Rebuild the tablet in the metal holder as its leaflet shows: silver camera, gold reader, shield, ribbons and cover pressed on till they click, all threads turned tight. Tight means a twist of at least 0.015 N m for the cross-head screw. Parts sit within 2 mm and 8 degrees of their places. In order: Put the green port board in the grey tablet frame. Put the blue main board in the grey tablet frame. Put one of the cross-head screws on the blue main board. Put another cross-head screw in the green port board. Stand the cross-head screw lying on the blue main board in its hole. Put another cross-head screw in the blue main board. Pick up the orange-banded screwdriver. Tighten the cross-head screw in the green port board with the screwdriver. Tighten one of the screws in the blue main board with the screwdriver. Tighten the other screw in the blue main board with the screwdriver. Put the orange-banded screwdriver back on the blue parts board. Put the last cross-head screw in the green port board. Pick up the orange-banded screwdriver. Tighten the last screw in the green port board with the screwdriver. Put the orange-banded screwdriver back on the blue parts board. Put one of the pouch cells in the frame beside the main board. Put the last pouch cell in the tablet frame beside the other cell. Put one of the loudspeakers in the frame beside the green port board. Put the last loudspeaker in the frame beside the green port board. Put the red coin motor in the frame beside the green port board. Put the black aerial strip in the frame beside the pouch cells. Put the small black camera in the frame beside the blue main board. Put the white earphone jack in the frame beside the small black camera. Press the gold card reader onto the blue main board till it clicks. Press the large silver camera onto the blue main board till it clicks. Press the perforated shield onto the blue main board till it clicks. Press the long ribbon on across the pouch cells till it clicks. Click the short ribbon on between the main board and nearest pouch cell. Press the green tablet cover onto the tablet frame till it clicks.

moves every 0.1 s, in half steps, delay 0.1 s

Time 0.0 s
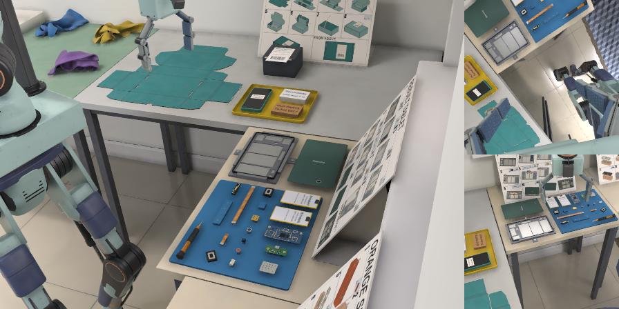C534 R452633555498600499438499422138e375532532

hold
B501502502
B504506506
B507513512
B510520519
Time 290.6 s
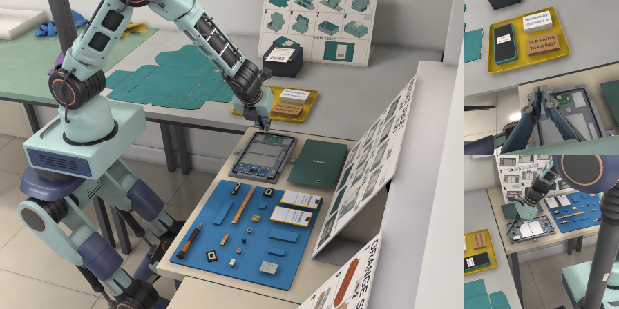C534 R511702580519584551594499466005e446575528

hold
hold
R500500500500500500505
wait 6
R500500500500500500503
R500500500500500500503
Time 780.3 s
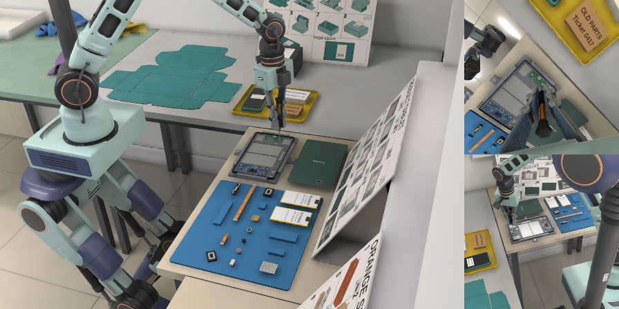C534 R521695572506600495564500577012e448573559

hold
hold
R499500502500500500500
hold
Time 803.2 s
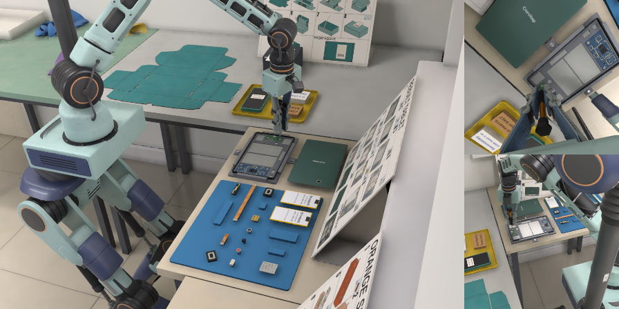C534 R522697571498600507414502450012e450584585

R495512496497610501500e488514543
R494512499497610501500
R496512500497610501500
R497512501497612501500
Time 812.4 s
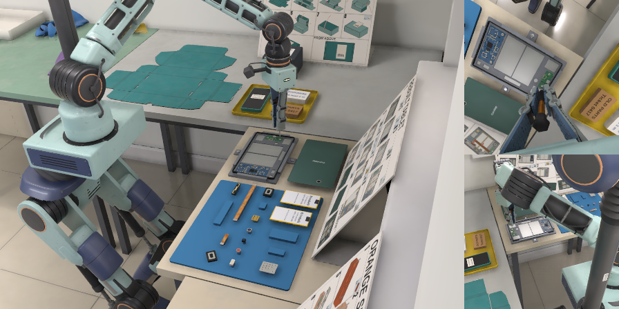C534 R521695572499600498461501592012e446594604

R499488497
R494478490501498498508
R481478471503492493500
R468484447505486489500e476456477
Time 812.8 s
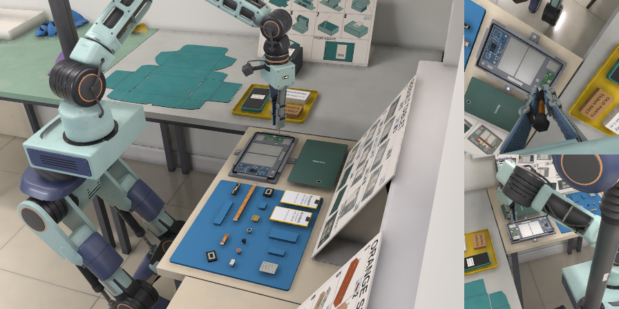C534 R519691568501600499458501591012e443590603

R457490428509482486500e475446464
R451492418509480486500e476440444
R447494412509478486500e479438430
R445496411510478485500e484442419
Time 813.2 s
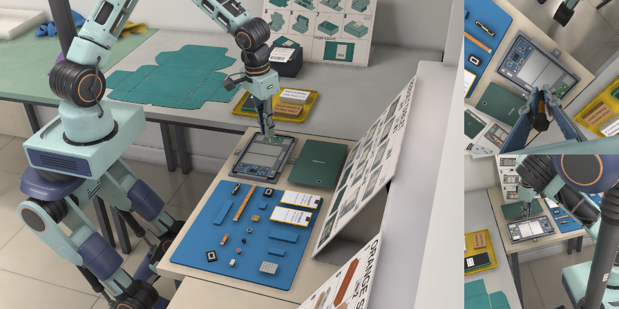C534 R509690551512599507445500584012e438577591

R448498410510478485500e491450413
R446500409511478486500e498462408
R445502411513478486500e504474409
R445502411512478488500
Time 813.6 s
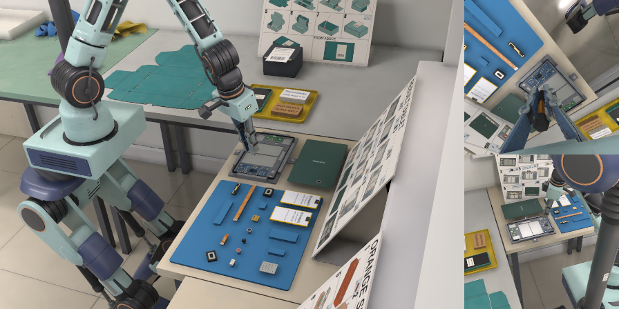C534 R497690531522596519432501574012e437568570

R445504411512476488500
R448506410515476487500
R446506409516478490500e544524410
R446508409516478490500e547536407
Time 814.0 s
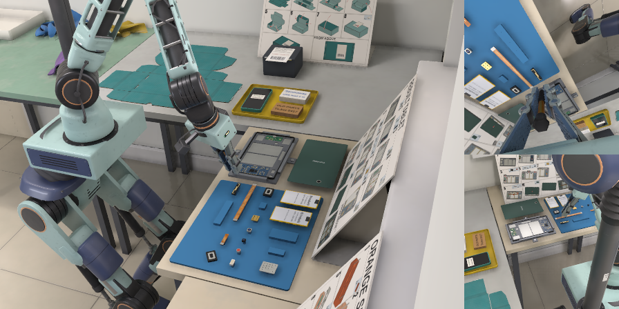C534 R484691511526591533421500561012e444570550

R445512411514478489500e543544398
R445516411516478490500e535550390
R447518412516480490500e528558387
R452520416515480492500
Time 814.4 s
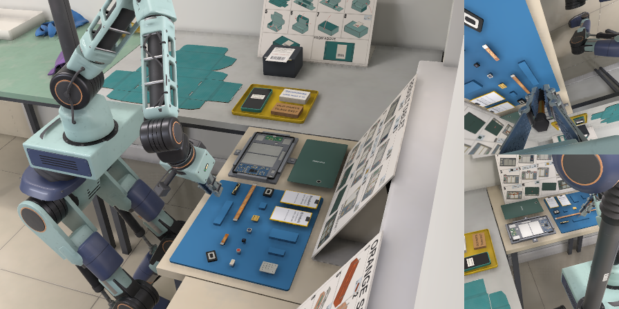C534 R473694491526583548412501547012e452581526

R458524431514482494500
R466528446512486494500
R476528466506492496500
R489526481503496499500
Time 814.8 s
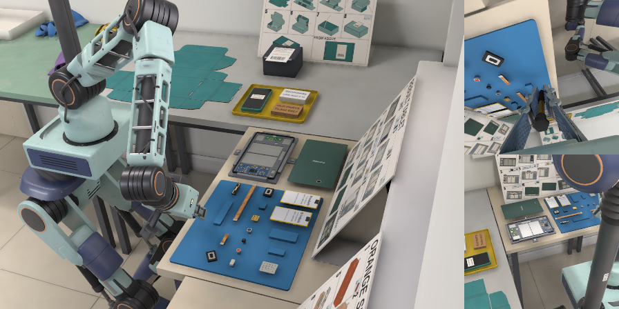C534 R465699479524577559407501536012e453593508

R497518492492498503500
R498512495481498506500
R498506499476500508500
R500504500475500510500e513476555
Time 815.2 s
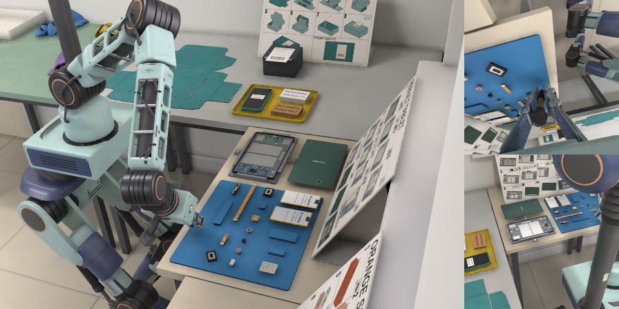C534 R464702478520584550407501536013e454591513

R500504500475500510500
R500506500475500510500
R500506500478500509500
R500506500478500509500
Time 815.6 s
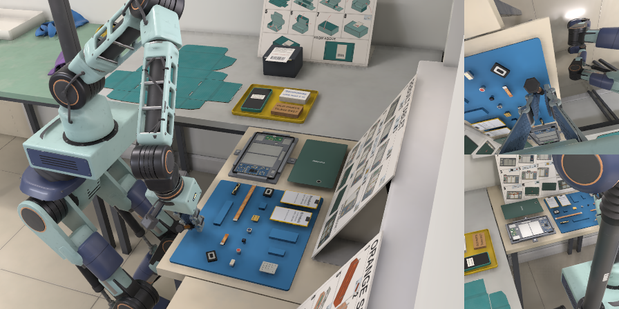C534 R464703477514593534407501535013e456586524

R500504500478500509500
R500504500476500508500
R500504500476500508500
R500504500478500509500
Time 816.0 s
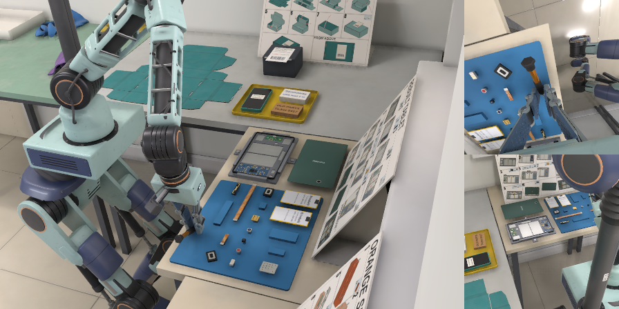C534 R464704477508598517407501536013e456582536

R500506500478500509500e510500556
R502508501478500509500
R502508501475500510500
R501508503477500511500
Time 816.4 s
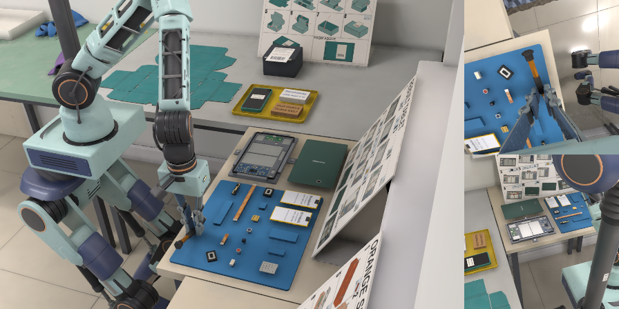C534 R464705477501600499406501535013e458582548

R501506503478500509500
R499504502481500506500
R500502500500500500500
R500504500518500495500
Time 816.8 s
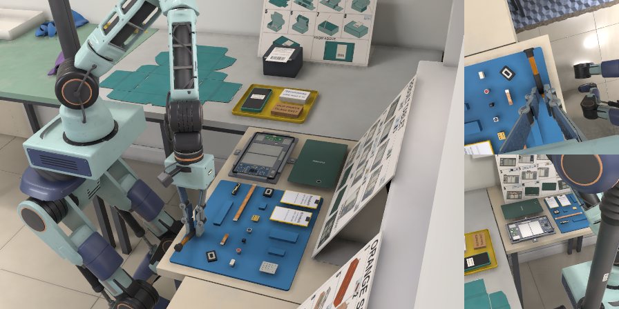C534 R464706478497599488406501535012e459583556

R501504498527500491500
R500500500527500491500
R501498498517500493500
R501500498506500496510
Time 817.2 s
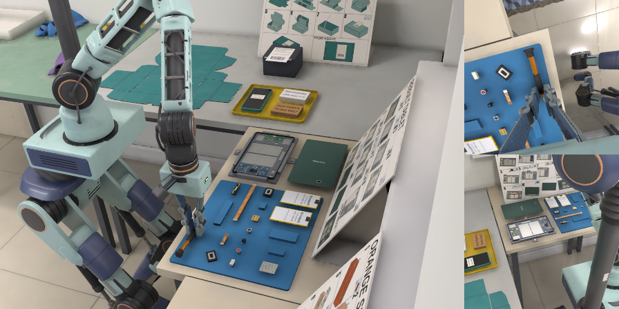C534 R464706477502600505406500535012e458583544

hold
hold
hold
hold
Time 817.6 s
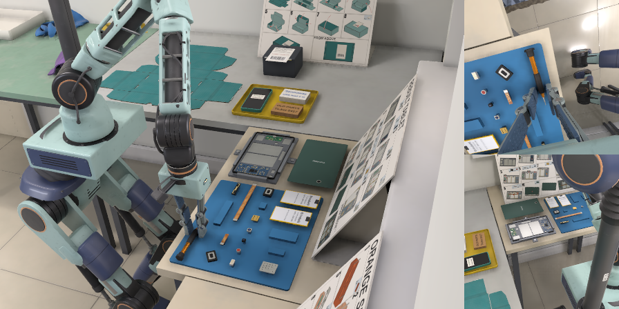C534 R464706477503600505406501535023e458582543

hold
R502486501500496500535
R510474503498488499500
R529472505497472501500
R550476507499456502500e502500519
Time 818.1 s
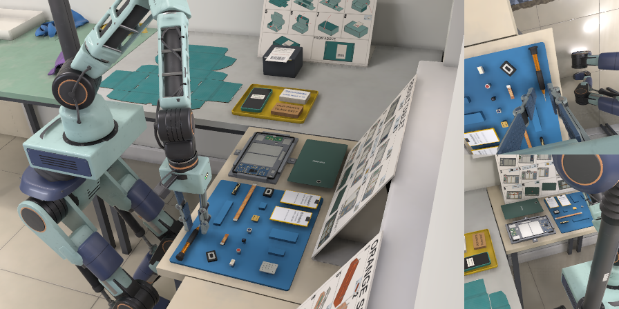C534 R467702478502600505403501525041e456580545

R565484509499448502500
R568490511497446501500
R571492510498444499500
R573494511498444499500
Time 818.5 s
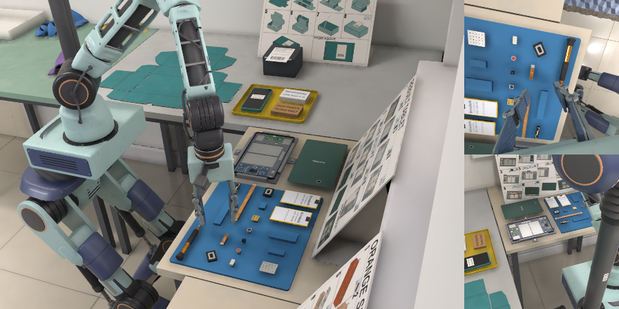C534 R482699480500600504401500484058e457582548

R573496511498446499500
R573498511499444497500e514514503
R571500510499444497500
R573502511499444497500
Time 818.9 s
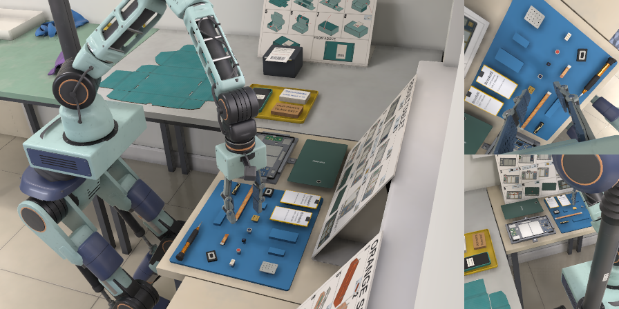C534 R498698483499600502417500444058e461585548

R573504511497446496500
R571506510497446496500
R566508510499450497500
R560510509499454497500
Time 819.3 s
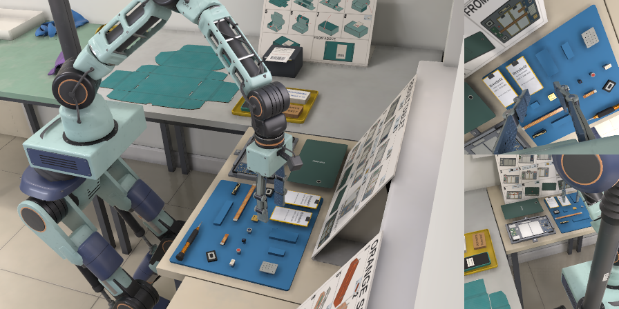C534 R514699485499600500446500416057e464590545

R544512506499466497500
R529512505499478497500
R513508502
R502504501501498498500
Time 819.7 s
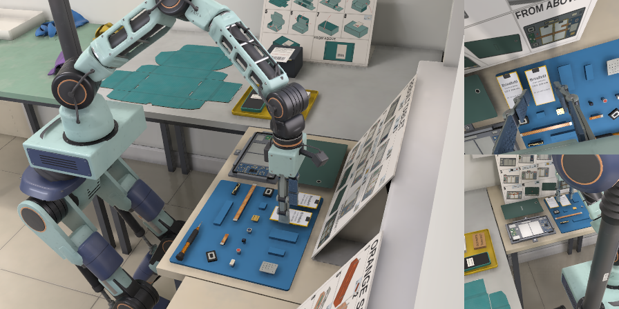C534 R520701486500600499463499407058e466593544

hold
hold
R500504500
R500508500
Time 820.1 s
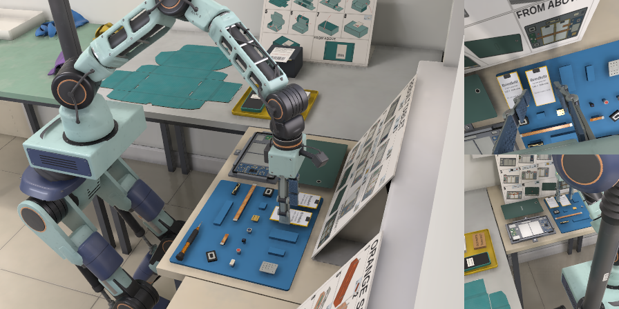C534 R520702486501600500463500407058e466593543

R500510500
R500510500
R500508500
R500504500
